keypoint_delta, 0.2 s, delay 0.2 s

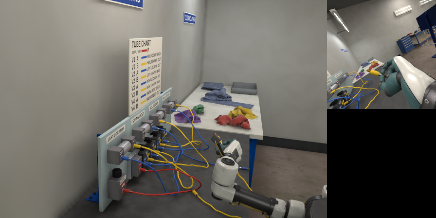R 242 433 1068, -30 25 92, 87 -32 37, 0, tips 16 43 106, 19 60 108, 7 45 66, -10 42 59, -22 40 53. Base. Camera 1510, 1 26 96, 100 -3 0

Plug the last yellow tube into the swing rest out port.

R504433473471429497477420499t506520485i504480486m500500499r500500500l501501499 B500500500
